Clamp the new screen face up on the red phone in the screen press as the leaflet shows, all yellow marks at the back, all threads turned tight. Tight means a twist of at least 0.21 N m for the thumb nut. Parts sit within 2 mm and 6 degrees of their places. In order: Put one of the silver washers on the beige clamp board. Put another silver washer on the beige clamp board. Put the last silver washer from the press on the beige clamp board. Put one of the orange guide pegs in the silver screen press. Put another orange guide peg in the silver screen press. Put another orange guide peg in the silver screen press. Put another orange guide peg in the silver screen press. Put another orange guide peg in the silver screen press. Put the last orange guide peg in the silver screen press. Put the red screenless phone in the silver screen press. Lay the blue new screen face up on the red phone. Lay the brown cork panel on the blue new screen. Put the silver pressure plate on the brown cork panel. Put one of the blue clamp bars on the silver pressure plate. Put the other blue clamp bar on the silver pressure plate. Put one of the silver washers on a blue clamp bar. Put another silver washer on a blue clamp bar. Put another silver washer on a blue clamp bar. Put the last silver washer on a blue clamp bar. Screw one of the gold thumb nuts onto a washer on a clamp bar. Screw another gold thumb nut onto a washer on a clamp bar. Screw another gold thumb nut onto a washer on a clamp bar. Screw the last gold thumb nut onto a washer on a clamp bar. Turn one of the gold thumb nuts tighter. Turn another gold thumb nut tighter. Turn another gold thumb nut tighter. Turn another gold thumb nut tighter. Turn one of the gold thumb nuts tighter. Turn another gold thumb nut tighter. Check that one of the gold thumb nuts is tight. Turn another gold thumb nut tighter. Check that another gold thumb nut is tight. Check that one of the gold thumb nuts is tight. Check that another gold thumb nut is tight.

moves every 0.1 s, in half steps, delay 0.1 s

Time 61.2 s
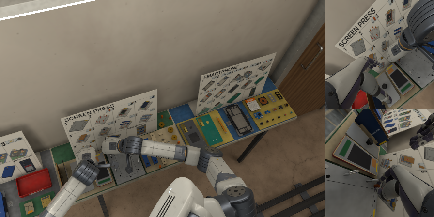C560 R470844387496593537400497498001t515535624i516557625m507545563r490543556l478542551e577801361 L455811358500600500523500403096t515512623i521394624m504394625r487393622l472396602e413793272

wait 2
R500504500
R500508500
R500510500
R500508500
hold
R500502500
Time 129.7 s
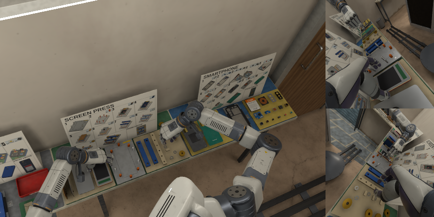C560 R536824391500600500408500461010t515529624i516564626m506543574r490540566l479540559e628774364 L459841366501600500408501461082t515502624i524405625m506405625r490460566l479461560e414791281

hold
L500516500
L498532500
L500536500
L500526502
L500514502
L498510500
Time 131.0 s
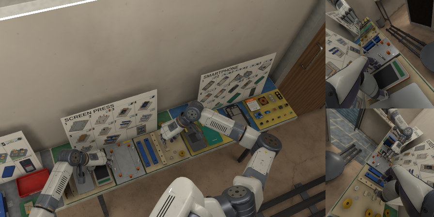C560 R536824391500600500408500461010t515529624i516564626m506543574r490540566l479540559e628774364 L459847366501600500408501461074t515499624i524410625m506409625r490460566l479461560e416793281

Lt500493500i500506500m500505500
Lt500498501i500501501m500505500
L500502500t500492501i500503501m500502500r500500499
Lt500483500i499507500m500505499r500500497l500499498
Lt501475499i499511500m500508499l501500497
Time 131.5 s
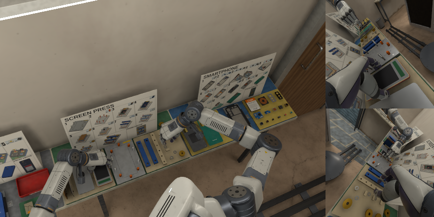C560 R536824391500600500408500461010t515529624i516564626m506543574r490540566l479540559e628774364 L459848366502600500408502462070t515497624i524412626m506412625r490460565l478461559e416793281

Lt501475499i499512500m500509499r500500497l501499497
Lm500510499r500500497l501499497
Lt501477499r500500497
Lr500500497l500500498
Li499512499r500500497l500500498
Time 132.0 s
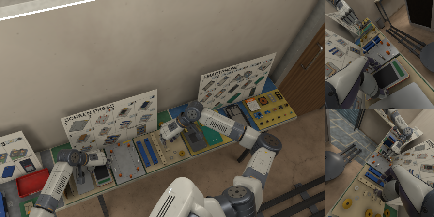C560 R536824391500600500408500461010t515529624i516564626m506543574r490540566l479540559e628774364 L459848366502600500408502462069t515496624i524413626m506412625r490460560l479460555e416793281

hold
Lr500499497l500499498
L500496500
L500486500
L500468500t502477499r499499499l500499499
L500442500
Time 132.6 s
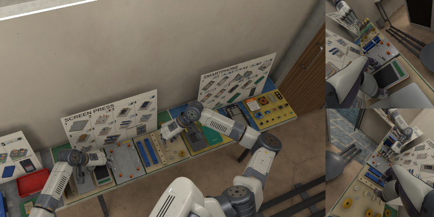C560 R536825391500600500408500461010t515529624i516564626m506543574r490540566l479540559e628774364 L459846366502600500408502462069t515496624i524413625m506412625r490459557l478459552e415792281

L515428506
L542424517
L572446528
L593470537500500500500
L601496543
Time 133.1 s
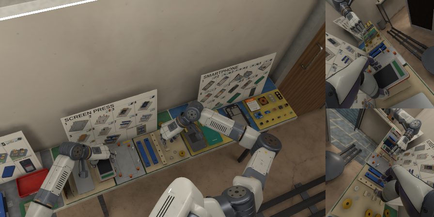C560 R536824391500600500408500461010t515529624i516564626m506543574r490540566l479540559e628774364 L468832369502600501408502462069t515496624i524413625m506413625r490458556l478458551e417790288

L601512543
L582530531
L548544518
L517548507
L502536500
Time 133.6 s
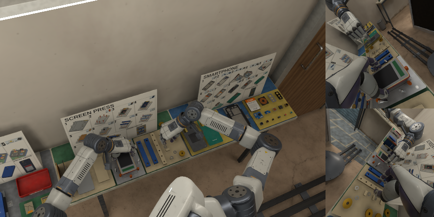C560 R536825391500600500408500461010t515529624i516564626m506543574r490540566l479540559e628774364 L486838377501600500408501461069t515496624i524413625m506412625r490458556l478458551e427795297

L500522500
L500512500
L500506500
hold
hold
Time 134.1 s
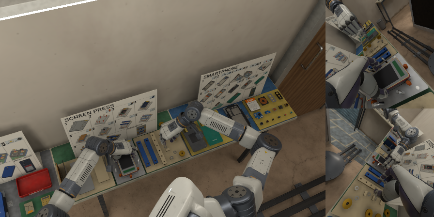C560 R536824391500600500408500461010t515529624i516564626m506543574r490540566l479540559e628774364 L487842377502600501408502461069t515496624i524413625m506412625r490458556l478458551e428796297

L500500500
hold
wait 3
L500500500500500502500
L500500502501498504500
L502504502
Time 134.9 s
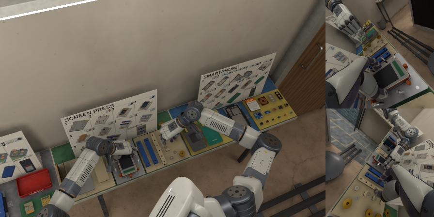C560 R536824391500600500408500461010t515529624i516564626m506543574r490540566l479540559e628774364 L486843377501600501408501461069t515496624i524413625m506412625r490458556l478458551e428796297

L502506502500500502500
L502510500
L500512500
L500512500
L500512500
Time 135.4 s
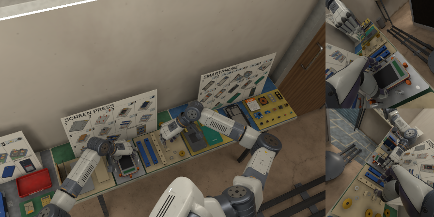C560 R536825391500600500408500461010t515529624i516564626m506543574r490540566l479540559e628774364 L487845378500600500408500461069t515496624i524413625m506412625r490458556l478458551e429796297

L500510500
L500512500
L500512500
L500510498
hold
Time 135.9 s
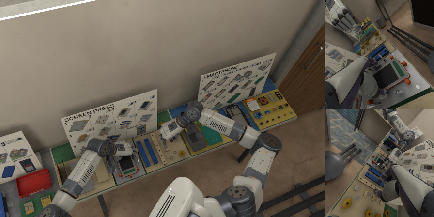C560 R536824391500600500408500461010t515529624i516564626m506543574r490540566l479540559e628774364 L487848378500600501408500461069t515496624i524413625m506413625r490458556l478458551e430797297

hold
hold
L500500500500500500500
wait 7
Lt500480499i500509500m500507500r500499499
Lt500492500i500504500m500503500
Lt500501500i500499500m500499500r500501500
Lt500503500i500497500m500497500r500501500
Lt500504500i500495500m500495500
Lt500505500i500493500m500493500r500501502l501502502
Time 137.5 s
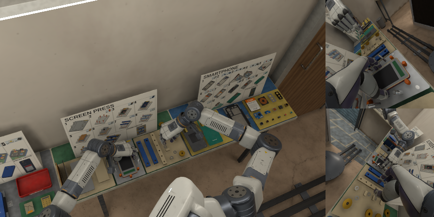C560 R536824391500600500408500461010t515529624i516564626m506543574r490540566l479540559e628774364 L487848378500600501408501461075t515500624i524409625m506410625r490458556l478458551e429797297

Lt500502500i500495500m500493500r500501506l500501503
Lm500494500r500501505l500502505
L500498500l500501504
L500482500r500500502l500500503
L500464500m500501500r500500502l501500502
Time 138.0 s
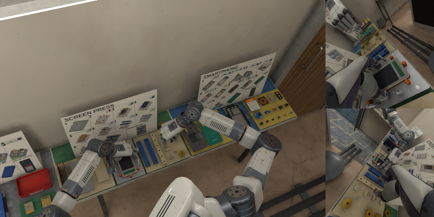C560 R536825391500600500408500461010t515529624i516564626m506543574r490540566l479540559e628774364 L487847378500600501408500461084t515502624i524405625m506402625r490460562l478460557e429797297

L500464500m500502500r500500502
Lm500503500r500500502l500500501
Lr500500502l500500501
Lr500500502
hold
L500492500t500490500i500510500m500509500l501501501
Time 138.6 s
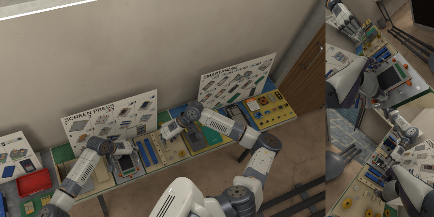C560 R536825391500600500408500461010t515529624i516564626m506543574r490540566l479540559e628774364 L487842378500600501408500461083t515502624i524405625m506405625r490460566l478460559e428796297

L498474500t500487500i500512500m500512500
L484462497t500488500i500512500m500512500
L459464491t500489500i500512500m500512500
L432474485t500489500i500512500m500512500
L418482483t500490500i500512500m500512500
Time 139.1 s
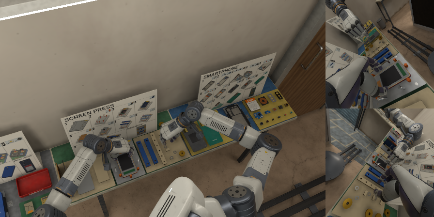C560 R536825391500600500408500461010t515529624i516564626m506543574r490540566l479540559e628774364 L480835376500600501408500461045t515484624i524424626m506424625r490460566l479461560e423793295

L416488482t500491500i500513500m500512500
L416490482t500491500i500506500m500510500
L418492481t500490500i500506500m500505500
L416492482t500498499i500503499m500502499
L416492482t501489497i499509498m500507498r500500498l500499498
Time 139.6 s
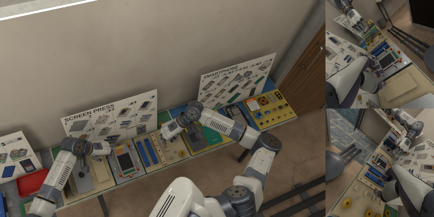C560 R536824391500600500408500461010t515529624i516564626m506543574r490540566l479540559e628774364 L460833372500600501408501461019t515471624i524437625m506436625r490460566l479461560e415789286

L414492482t500499500i500501500m500501500r500499500l500499500
L416492482t501489498i499504499m500504499r500500499l500500499
L418492483498500502500t499503502i500497501m500497501r500500501l500500501
L418490483t500503501m500498501
L416490482l500500501
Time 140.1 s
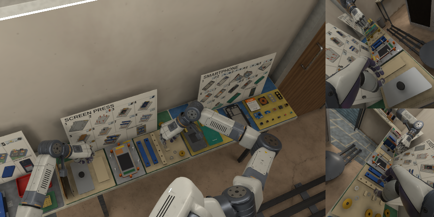C560 R536824391500600500408500461010t515529624i516564626m506543574r490540566l479540559e628774364 L440831367499600501408500461014t515467624i523439625m506438625r490460566l479461559e410785280

L422492483e481478481
L430492485e482478485
L441494488
L457494491
L473496494
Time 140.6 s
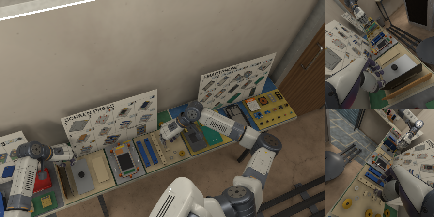C560 R536824391500600500408500461010t515529624i516564626m506543574r490540566l479540559e628774364 L424829363500600500408500461016t515469624i523438625m506438625r490460566l479461560e406781277

L481498495
L486500498
L492500499
L496500499
L498500500
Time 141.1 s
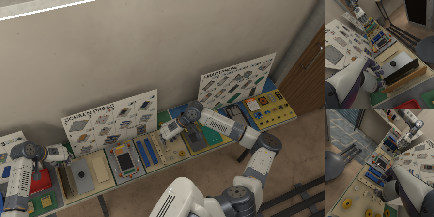C560 R536824391500600500408500461010t515529624i516564626m506543574r490540566l479540559e628774364 L421829363499600500408500461016t515469624i523438625m506438625r490460566l479461560e406780276

hold
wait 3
L500510502498500498500
L498522502
L498532502
L500532500
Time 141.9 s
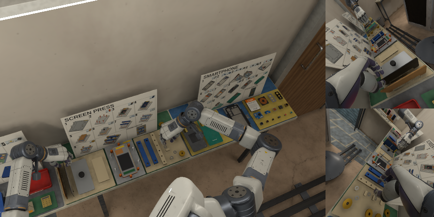C560 R536824391500600500408500461010t515529624i516564626m506543574r490540566l479540559e628774364 L420831363500600500408500461016t515469624i523438625m506438625r490460566l479461560e407781277

L502526500
L500518500
L500510500
L500506500
L500504500
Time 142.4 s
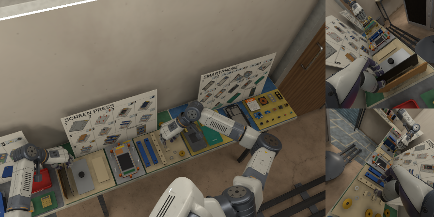C560 R536824391500600500408500461010t515529624i516564626m506543574r490540566l479540559e628774364 L420836363500600500408500461016t515469624i523438625m506438625r490460566l479461560e407783277

hold
Lt499500500
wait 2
Lt500496500i500505500m500505500
hold
Lt500496500i500505500m500506500
Lt500496500i500506500m500506500
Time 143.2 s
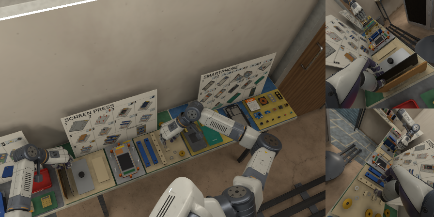C560 R536825391500600500408500461010t515529624i516564626m506543574r490540566l479540559e628774364 L420836363500600500408500461007t515465624i523443626m506443626r490460566l479461560e408783277

Li500505500m500505500
Lt500496500i500506499m500505499
Lt500496500
Lt500498499i500502499m500502499
Lt501493497i499504498m500504498r500500498l500500498
Lt501488496i498506498m499506497r500500497l501500497
